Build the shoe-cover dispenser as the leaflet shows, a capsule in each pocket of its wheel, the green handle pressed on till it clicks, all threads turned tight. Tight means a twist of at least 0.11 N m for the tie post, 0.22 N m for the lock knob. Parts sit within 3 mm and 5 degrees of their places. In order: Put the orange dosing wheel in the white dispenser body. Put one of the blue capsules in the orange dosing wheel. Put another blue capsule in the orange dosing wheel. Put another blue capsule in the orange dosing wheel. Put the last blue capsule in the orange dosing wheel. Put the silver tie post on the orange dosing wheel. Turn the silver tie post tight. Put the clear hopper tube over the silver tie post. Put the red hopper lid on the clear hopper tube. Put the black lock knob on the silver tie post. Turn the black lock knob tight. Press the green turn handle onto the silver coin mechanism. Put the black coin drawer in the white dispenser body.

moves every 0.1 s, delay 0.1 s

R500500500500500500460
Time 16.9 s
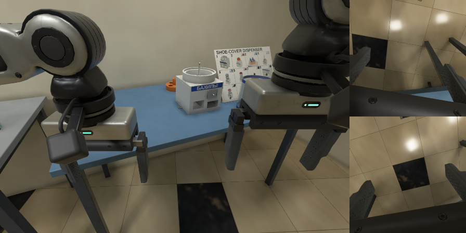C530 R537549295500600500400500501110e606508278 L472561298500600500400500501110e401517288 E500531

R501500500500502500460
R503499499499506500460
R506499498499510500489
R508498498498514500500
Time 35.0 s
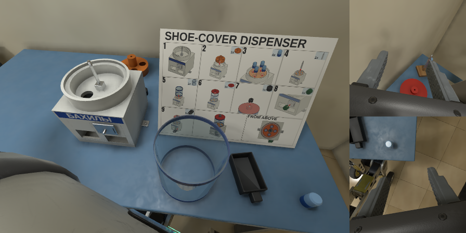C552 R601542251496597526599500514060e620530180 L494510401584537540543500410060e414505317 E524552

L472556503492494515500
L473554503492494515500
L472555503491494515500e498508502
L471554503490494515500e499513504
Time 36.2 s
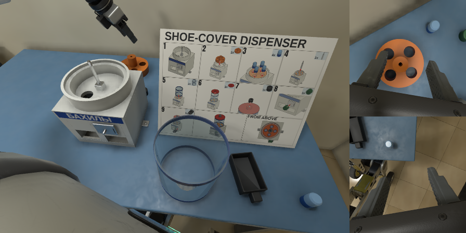C552 R601542251496597526599500514060e620530180 L457580404532591527566500425060e418519323 E524552

L497520499496497505500
L499510499498499503500
hold
hold
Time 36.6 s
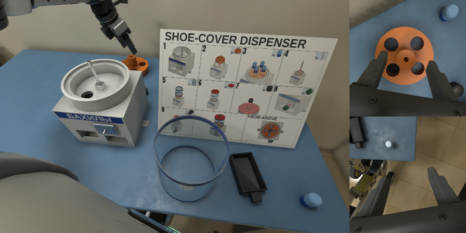C552 R601542251496597526599500514060e620530180 L455587404525594523568500427060e420520324 E524552

hold
L501508501
L502516502
L502523501
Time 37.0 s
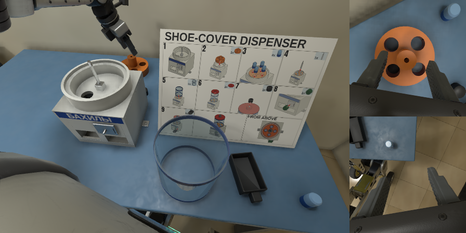C552 R601542251496597526599500514060e620530180 L456591405525594523568500427060e421522325 E524552

L501523500
L500520500
L500516500
L500513501
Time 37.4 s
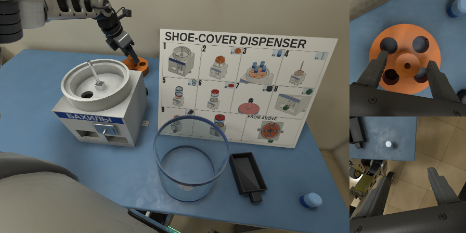C552 R601542251496597526599500514060e620530180 L456599405525594523568500427060e423526326 E524552

L500511500
L500506500
hold
hold
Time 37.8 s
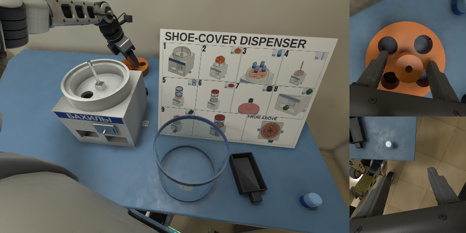C552 R601542251496597526599500514060e620530180 L456602405525594523568500427060e423528326 E524552

L500500500500500500460
L500500500500500500460
L500500500500500500460
L500500500500500500490
L500500500500500500490
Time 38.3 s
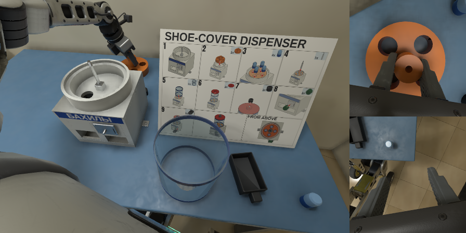C552 R601542251496597526599500514060e620530180 L456602405525594523568500427034e423528326 E524552

L500500500500500500490
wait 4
L500490500500499500500
L500480499500496500500
L499468495500491500500
L497461489499486501500e480477488
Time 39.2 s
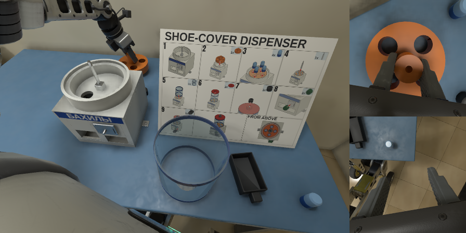C552 R601542251496597526599500514060e620530179 L456595404523594525573500431034e420523324 E524552

L497457480499483501500e473478483
L497457472499482500500e469481479
L496458467500482500500e467490477
L496459465499483500500e472492478
